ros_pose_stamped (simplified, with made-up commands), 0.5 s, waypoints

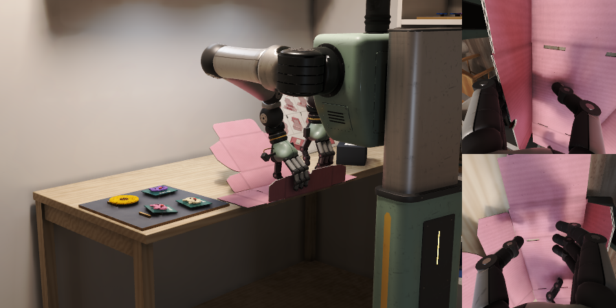R 536 -225 59, 1 1 -100, -99 -10 -1, 48, tips 0 -36 145, 23 36 147, 0 31 147, -23 30 147. L 435 -42 30, -30 -15 -94, 94 11 -31, 47, tips 0 31 144, 23 -33 147, 0 -34 147, -23 -33 147. Base. Camera -1130 1235 563, 81 -54 -21, -55 -83 -1
right_pose: {position: {x: 0.5362, y: -0.2248, z: 0.0590}, orientation: {x: -0.743, y: 0.669, z: 0.001, w: 0.008}}
right_gripper: {position: 0.0484}
right_thumb: {thumb_x: 0.0000, thumb_y: -0.0355, thumb_z: 0.1450}
right_index: {index_x: 0.0230, index_y: 0.0360, index_z: 0.1470}
right_middle: {middle_x: 0.0000, middle_y: 0.0306, middle_z: 0.1466}
right_ring: {ring_x: -0.0230, ring_y: 0.0304, ring_z: 0.1466}
left_pose: {position: {x: 0.4355, y: -0.0422, z: 0.0302}, orientation: {x: -0.648, y: -0.743, z: 0.155, w: 0.065}}
left_gripper: {position: 0.0472}
left_thumb: {thumb_x: 0.0000, thumb_y: 0.0311, thumb_z: 0.1443}
left_index: {index_x: 0.0230, index_y: -0.0335, index_z: 0.1468}
left_middle: {middle_x: 0.0000, middle_y: -0.0338, middle_z: 0.1469}
left_ring: {ring_x: -0.0230, ring_y: -0.0334, ring_z: 0.1469}
base: {forward: 0.0000, left: 0.0000, turn_left: 0.000}

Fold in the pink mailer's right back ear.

right_pose: {position: {x: 0.5703, y: -0.2754, z: 0.0614}, orientation: {x: -0.631, y: 0.742, z: 0.213, w: 0.083}}
right_gripper: {position: 0.0499}
right_thumb: {thumb_x: 0.0000, thumb_y: -0.0355, thumb_z: 0.1454}
right_index: {index_x: 0.0230, index_y: 0.0335, index_z: 0.1465}
right_middle: {middle_x: 0.0000, middle_y: 0.0325, middle_z: 0.1465}
right_ring: {ring_x: -0.0230, ring_y: 0.0325, ring_z: 0.1465}
left_pose: {position: {x: 0.4344, y: -0.0418, z: 0.0227}, orientation: {x: -0.647, y: -0.741, z: 0.164, w: 0.072}}
left_gripper: {position: 0.0571}
left_thumb: {thumb_x: 0.0000, thumb_y: 0.0450, thumb_z: 0.1462}
left_index: {index_x: 0.0230, index_y: -0.0312, index_z: 0.1466}
left_middle: {middle_x: 0.0000, middle_y: -0.0306, middle_z: 0.1462}
left_ring: {ring_x: -0.0230, ring_y: -0.0280, ring_z: 0.1448}
base: {forward: 0.0000, left: -0.0002, turn_left: -0.001}
